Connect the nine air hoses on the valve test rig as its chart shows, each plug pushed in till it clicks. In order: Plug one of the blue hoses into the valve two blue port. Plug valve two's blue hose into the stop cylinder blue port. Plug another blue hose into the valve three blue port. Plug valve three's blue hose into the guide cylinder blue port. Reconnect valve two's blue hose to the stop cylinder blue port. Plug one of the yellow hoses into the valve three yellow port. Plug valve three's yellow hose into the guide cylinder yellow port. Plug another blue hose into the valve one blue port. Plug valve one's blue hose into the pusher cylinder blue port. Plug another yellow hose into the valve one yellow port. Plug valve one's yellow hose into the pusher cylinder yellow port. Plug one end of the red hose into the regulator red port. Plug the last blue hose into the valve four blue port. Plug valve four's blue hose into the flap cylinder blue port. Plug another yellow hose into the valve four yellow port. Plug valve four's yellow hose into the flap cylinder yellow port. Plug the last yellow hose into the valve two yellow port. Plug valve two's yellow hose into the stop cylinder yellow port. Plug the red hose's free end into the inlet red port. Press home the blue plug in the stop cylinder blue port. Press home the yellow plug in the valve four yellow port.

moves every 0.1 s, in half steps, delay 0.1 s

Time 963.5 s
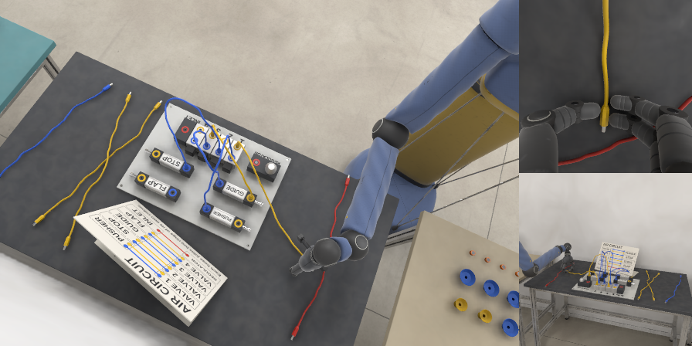C571 R567812277501600499583500556011t500482658i515515660m485515660e636762379

Rt500498500i500496500m500500501
Ri500496500m500501500
Ri500495500
hold
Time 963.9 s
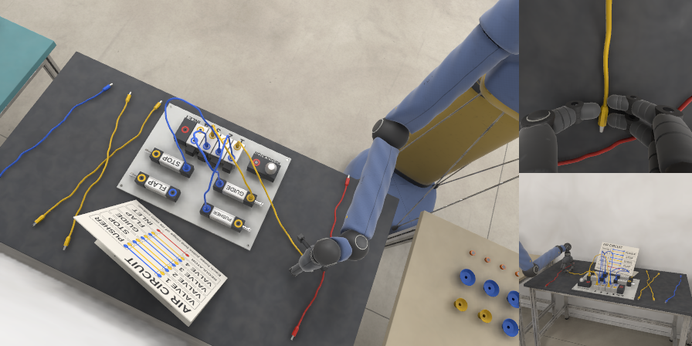C571 R567812277501600499583500556009t500480658i515510659m485514660e636762379

Ri500496501
Ri500496501
Ri500496500
Ri500495500
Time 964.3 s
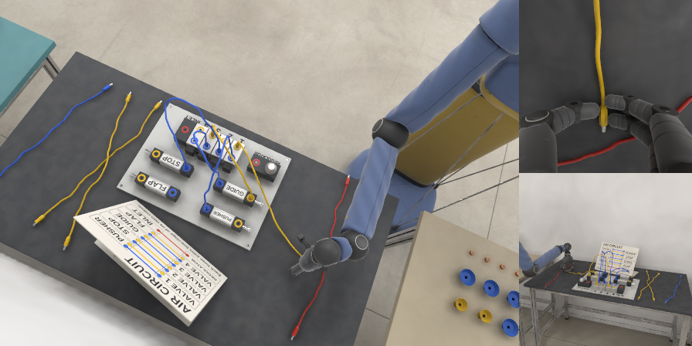C571 R567812277501600499583500556009t500480658i515507660m485515660e636762379

Rt500503500i500499500m500499500
Rt500506498i500498498m500496498
Rt500509496i500496497m500494497
Rt500509496i500494497m500493497
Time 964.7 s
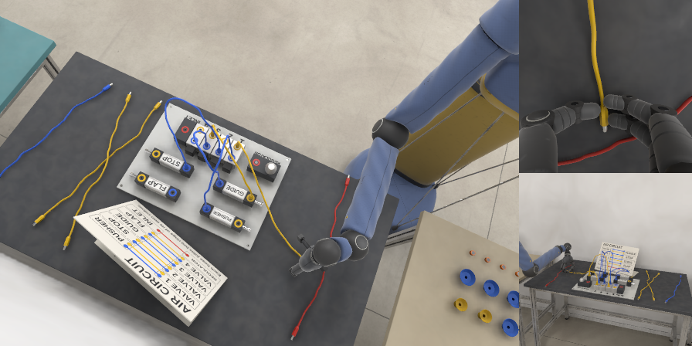C571 R567812277501600499583500556006t500482658i515506659m485514660e636762379

hold
hold
R502494501t500512494i500491495m500490495
R502490501t500516491i500487492m500486493
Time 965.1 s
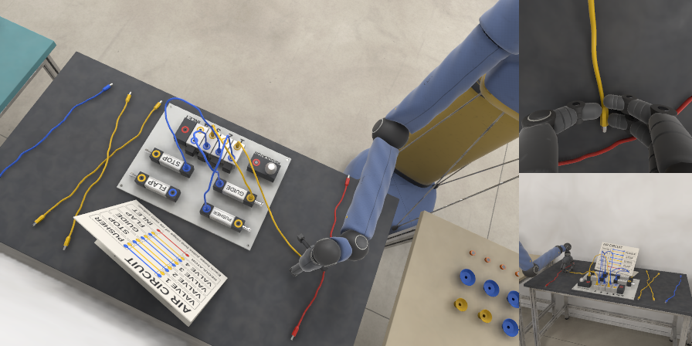C571 R567812277501600500583500556004t500483657i515506660m485514660e636762379

R502482501t500516491i500486492m500485493
R502474501t500516491m500485492
R496456498
R492444499499496502500i500486491m500485492
